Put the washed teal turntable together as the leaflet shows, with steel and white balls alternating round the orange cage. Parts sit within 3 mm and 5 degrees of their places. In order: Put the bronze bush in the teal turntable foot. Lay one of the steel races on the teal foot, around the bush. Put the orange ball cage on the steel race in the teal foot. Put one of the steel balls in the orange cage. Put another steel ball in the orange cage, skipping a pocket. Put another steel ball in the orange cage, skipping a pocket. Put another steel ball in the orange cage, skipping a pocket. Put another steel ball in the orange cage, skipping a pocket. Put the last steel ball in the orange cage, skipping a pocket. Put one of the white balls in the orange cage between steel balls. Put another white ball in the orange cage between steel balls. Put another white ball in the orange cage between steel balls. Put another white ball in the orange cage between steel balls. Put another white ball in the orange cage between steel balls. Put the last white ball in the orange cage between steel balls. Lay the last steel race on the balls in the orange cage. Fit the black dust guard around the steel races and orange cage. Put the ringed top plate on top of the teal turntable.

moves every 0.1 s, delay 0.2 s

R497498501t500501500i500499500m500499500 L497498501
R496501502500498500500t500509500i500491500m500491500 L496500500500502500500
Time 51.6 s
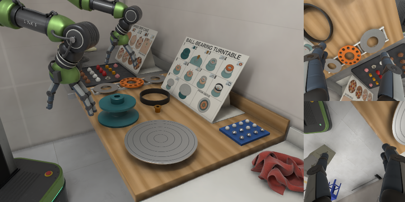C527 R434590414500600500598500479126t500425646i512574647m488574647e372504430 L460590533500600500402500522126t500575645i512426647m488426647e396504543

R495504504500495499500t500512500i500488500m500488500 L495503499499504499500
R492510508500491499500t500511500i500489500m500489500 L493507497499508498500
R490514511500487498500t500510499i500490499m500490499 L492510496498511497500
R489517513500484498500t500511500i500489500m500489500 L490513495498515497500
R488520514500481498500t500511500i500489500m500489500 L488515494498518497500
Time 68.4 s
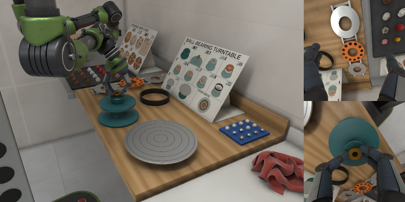C527 R463602470496600501402496517024t500479645i512520646m488520647e437541386 L449588555500600500482500598126t500586639i512415640m488415640e381541490

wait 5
Rt500507498i500494498m500494498 L497505496500501500500
Rt500501500i500499500m500499500 L493512492
R500499499t500498500i500501500m500501500 L487524485500503500500
R500498499t500497500i500502500m500502500 L482534480500503500500
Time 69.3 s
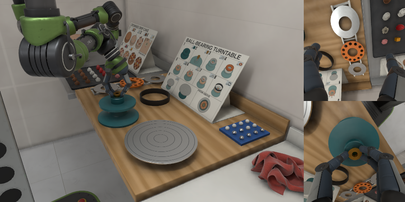C527 R463602470496600501402496517024t500478645i512520646m488520647e437541386 L449589555500600500483500598126t500586639i512415640m488415640e381541489

R500493499t500496500i500503500m500503500 L479543476500504500500
R502487498t500492500i500508500m500508500 L478548474500504500500
R514483494i500508500m500508500 L479550476500504500500
R528482490 L482548480500504499500
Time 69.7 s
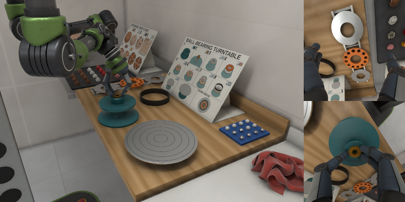C527 R463602470496600501402496517030t500475645i512523647m488523647e437541386 L444600549500600499486501599126t500586639i512415640m488415640e374541485

R544483485i500503500 L488540487
R555484482500500499500 L494529492
R562486480 L498516497
R565488479 L499507499
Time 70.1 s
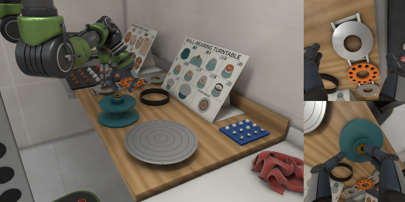C527 R471596467495600501402495517045t500468645i512530647m488531647e436540385 L437617542500600499491501600126t500586639i512415640m488415640e368541481

R565489478500500498500
R565489478
R564490478
R565490478499500498500 L499499499
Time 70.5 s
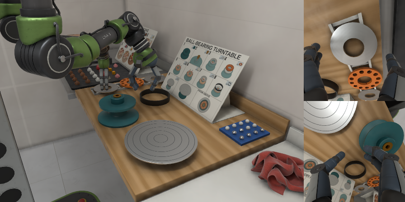C527 R493591460495600501402495517045t500468645i512530647m488531647e434541388 L437621541500600499491501600126t500586639i512415640m488415640e368541481

R565491478
R565491478
R565491479500500498500
R565491478
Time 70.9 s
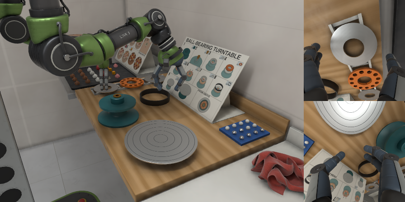C527 R516588452496600501402496517045t500468645i512530647m488531647e439541396 L437621541500600499491501600126t500586639i512415640m488415640e368541481

R565491478
R565491478499501498500
R565491479
R564491479500500498500
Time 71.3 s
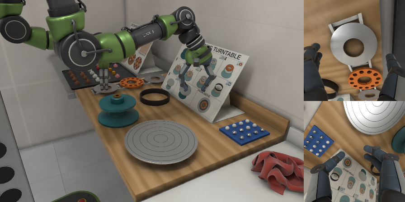C527 R540585445497600501402497517045t500468645i512530647m488531647e450540402 L437621541500600499491501600126t500586639i512415640m488415640e367541481

R561492480500500498500
R556493481
R543494485
R529495489
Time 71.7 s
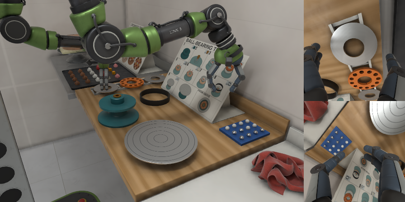C527 R563583438498600501402498518045t500468645i512530647m488531647e467536407 L437621541500600499491501600126t500586639i512415640m488415640e367541481

R514497494
hold
R500498500500500499500
hold
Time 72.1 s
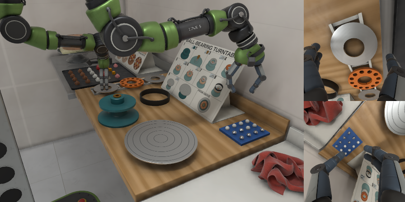C527 R575581433499600500402499518045t500468645i512530647m488531647e477532408 L437621541500600499491501600126t500586639i512415640m488415640e367540481

R499499500
hold
hold
hold
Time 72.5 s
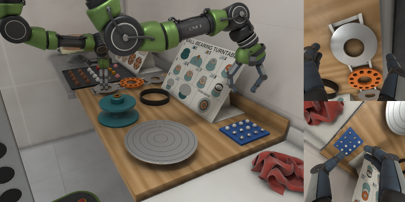C527 R576581433500600500402500518045t500468645i512530647m488531647e477531408 L437621541500600499491501600126t500586639i512415640m488415640e367540481

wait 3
L499506501
L499512502
L499517501
L499516500
L499511499
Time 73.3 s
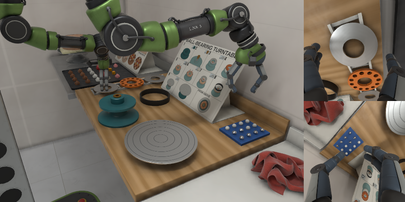C527 R576581433500600500402500518045t500468645i512530647m488531647e477532408 L437623542500600499491501600126t500586639i512415640m488415640e368541481

hold
hold
L499499500
hold
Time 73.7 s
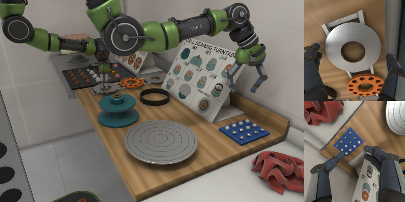C527 R576581433500600500402500518045t500468645i512530647m488531647e477532408 L437627542500600499491501600126t500586639i512415640m488415640e369541482

Lt500484506i500506505m500506505
Li500516506m500516506
Lt500485505i500515506m500515506
Lt500487502
Li500510502m500510502
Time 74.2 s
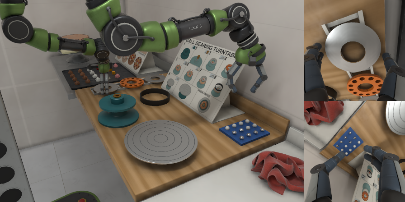C527 R576581433500600500402500518045t500468645i512530647m488531647e477532408 L437627542500600499491501600126t500575643i512421644m488421644e369541482

Lt500487501i500513503m500513503
Lt500483502
Lt500479503
Lt500473503
Lt500470503
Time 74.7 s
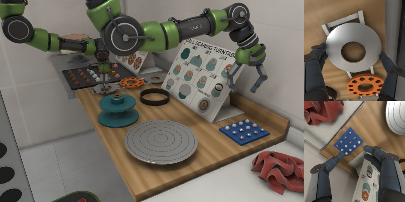C527 R576581433500600500402500518045t500468645i512530647m488531647e477532408 L437627542500600499491501600123t500569643i512429646m488429646e369541482

hold
hold
L499489499
L500479497500501500500
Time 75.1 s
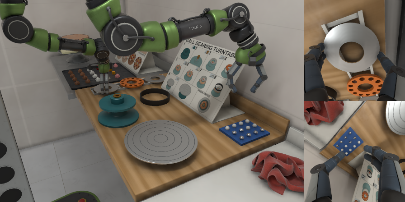C527 R576581433500600500402500518045t500468645i512530647m488531647e477532408 L437627542500600499491501600122t500564644i512425644m488425644e369541482

L505467485500504500500
L510462471500506500500
L515462457500508500500
L518466448500508500500
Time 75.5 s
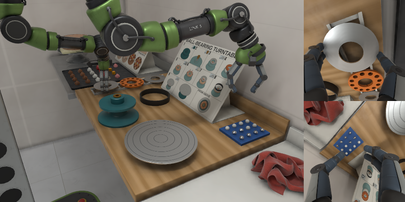C527 R576581433500600500402500518045t500468645i512530647m488531647e477532408 L437621540500600500492500600122t500563645i512424644m488424644e367540481

L520471443500509500500
L521474441499509500500
L521477440499509500500
L521479439499508500500
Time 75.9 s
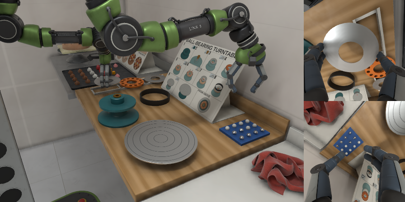C527 R576581433500600500402500518045t500468645i512530647m488531647e477532408 L443609524500600501502499600122t500563645i512424644m488424644e361540481

L521481438499508500500
L522483438499508500500
L523485437498509500500
L523489438498509500500
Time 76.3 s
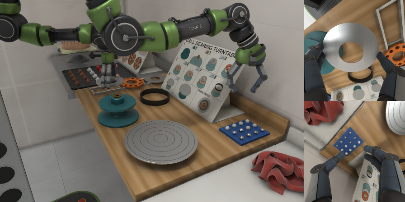C527 R576581433500600500402500518045t500468645i512530647m488531647e477532408 L451602503500600501512499599122t500563645i512424644m488424644e362540486

L521495441499509500500
L519503447499509500500
L513511462499507500500
L507515478499505500500
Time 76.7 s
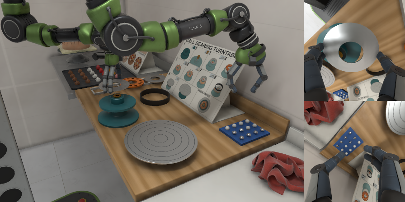C527 R576581433500600500402500518045t500468645i512530647m488531647e477532408 L459598481500600500523499597122t500563645i512424644m488424644e371541486

L502512492
hold
hold
L499499500
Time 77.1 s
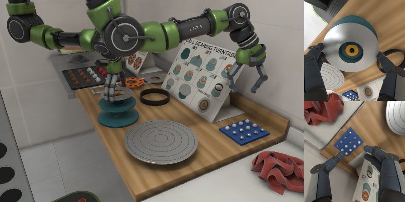C527 R576581433500600500402500518045t500468645i512530647m488531647e477532408 L463602471500600500530500595122t500563645i512424644m488424644e377541485

hold
hold
hold
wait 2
L498502501
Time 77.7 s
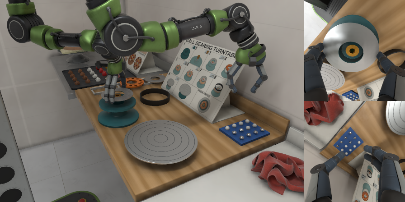C527 R576581433500600500402500518045t500468645i512530647m488531647e477532408 L463603471500600500530500595122t500563645i512424644m488424644e377541485

L497506502
L497510502
L498511502
L499512501
L499511500
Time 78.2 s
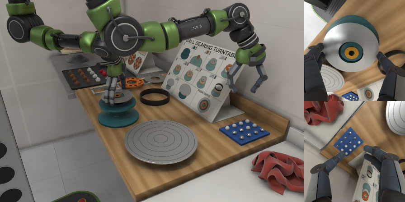C527 R576581433500600500402500518045t500468645i512530647m488531647e477532408 L463606471500600500530500595122t500563645i512424644m488424644e377541485

L499507500
hold
hold
hold
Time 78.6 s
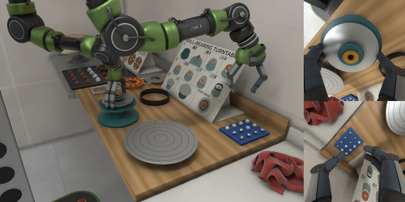C527 R576581433500600500402500518045t500468645i512530647m488531647e477532408 L463609472500600500530500595122t500563645i512424644m488424644e377541485

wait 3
Rt500508500i500492500m500491500 Lt500500501i500508503m500508503
Rt500512500i500488500m500488500 Lt500501500i500500501m500500501
Rt500512500i500488500m500487500 Lt500501500i500498500m500498500
Rt500502499i500498499m500498499 L499497500t500501500i500496499m500496499
Rt500507498i500494498m500494498 L498491500t500507500i500495498m500495498
